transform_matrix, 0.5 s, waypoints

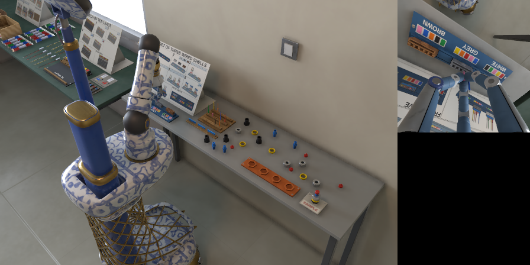R 427 322 854, 0 -1 -100, 1 100 -1, 1, tips 0 -8 146, 8 5 146, -8 4 146. Base. Camera -623 -1099 2099, 52 55 -66, 70 -72 -4
matrix: -1.000 0.010 0.000 0.427 0.010 1.000 -0.005 0.322 0.000 -0.005 -1.000 0.854; gripper: 0.001; thumb: 0.000 -0.008 0.146; index: 0.008 0.005 0.146; middle: -0.008 0.004 0.146
base: 0.000 0.000 0.000

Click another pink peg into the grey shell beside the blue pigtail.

matrix: -0.999 0.011 0.048 0.430 0.010 1.000 -0.008 0.324 -0.048 -0.008 -0.999 0.846; gripper: 0.000; thumb: 0.000 0.002 0.141; index: -0.003 -0.002 0.138; middle: 0.004 -0.003 0.138
